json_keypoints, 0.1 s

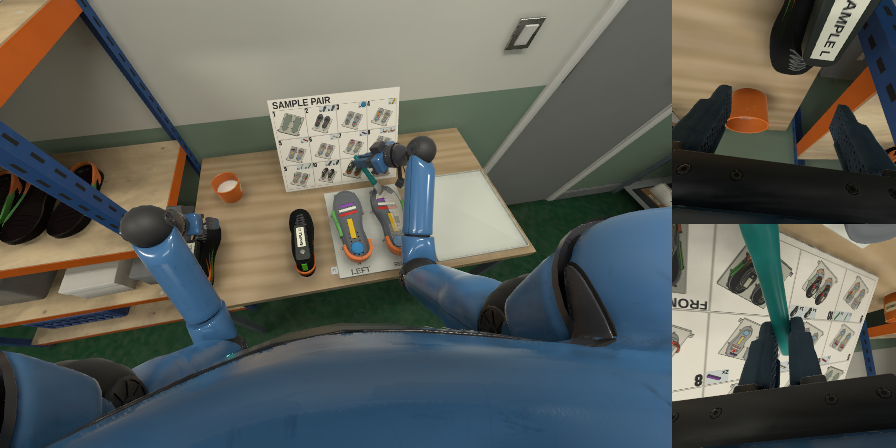R 643 -191 126, 57 52 -63, -69 72 -3, 15. L 473 309 144, 51 12 -85, -3 99 13, 94. Base. Head -10 60. Camera 96 -11 702, 49 -9 -87, -18 -98 0
{"right": {"points": [574.1, -254.0, 202.4, 654.8, -203.9, 127.0, 630.9, -178.8, 126.0]}, "left": {"points": [411.4, 294.1, 246.1, 471.2, 365.2, 151.1, 474.1, 252.2, 136.7]}, "base": [0.0, 0.0, 0.000], "head": [-0.177, 1.049]}

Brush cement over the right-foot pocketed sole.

{"right": {"points": [564.1, -268.0, 201.0, 640.9, -213.6, 125.9, 627.0, -198.8, 125.2]}, "left": {"points": [411.4, 293.8, 246.2, 471.1, 364.9, 151.2, 474.0, 251.8, 136.8]}, "head": [-0.179, 1.048]}
